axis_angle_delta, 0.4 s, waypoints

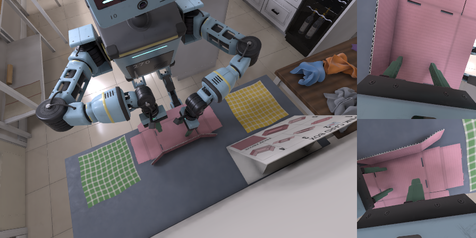R 459 -94 101, 26 3 -97, 2 -100 -2, 0. L 475 26 30, 0 -30 -95, -100 -1 0, 70. Base. Camera 798 -92 819, -44 13 -89, 39 92 -6

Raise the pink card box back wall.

right position: -3.2 -0.1 -0.4; rotation: -0.53 -0.85 0.02 2.8; gripper: 0.2
left position: 1.8 0.1 0.0; rotation: -0.25 0.05 0.97 0.1
